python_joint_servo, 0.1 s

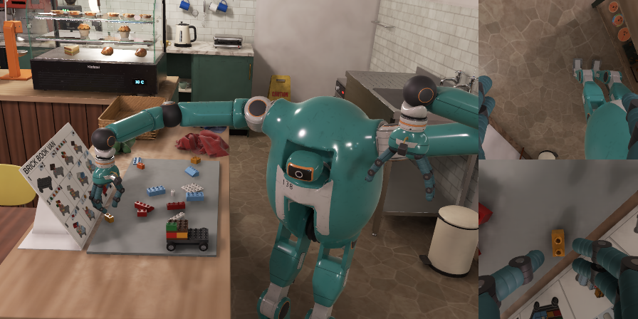R joints 52 78 -41 72 86 -88 12, 473 -534 69, 1 1 -100, 99 -14 1, 28, tips 0 -23 145, 12 22 147, -12 22 147. L joints 105 101 -59 124 -54 107 -36, 285 320 340, 0 0 -100, 0 -100 0, 126, tips 0 75 145, 12 -74 147, -12 -74 147. Torso joints 481. Base. Camera 1338 515 807, -78 -49 -39, -55 83 5
right.servo_j([0.909, 1.364, -0.720, 1.254, 1.500, -1.533, 0.215])
right.gripper.move(0.028)
right.move_thumb(0.000, -0.023, 0.145)
right.move_index(0.012, 0.022, 0.147)
right.move_middle(-0.012, 0.022, 0.147)
left.servo_j([1.832, 1.770, -1.025, 2.159, -0.947, 1.866, -0.635])
left.gripper.move(0.126)
left.move_thumb(0.000, 0.075, 0.145)
left.move_index(0.012, -0.074, 0.147)
left.move_middle(-0.012, -0.074, 0.147)
torso.move(0.481)
base.move(0.000, 0.000, 0.000)

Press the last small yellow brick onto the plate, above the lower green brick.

right.servo_j([0.880, 1.341, -0.726, 1.244, 1.483, -1.492, 0.220])
left.servo_j([1.832, 1.771, -1.025, 2.159, -0.947, 1.866, -0.635])
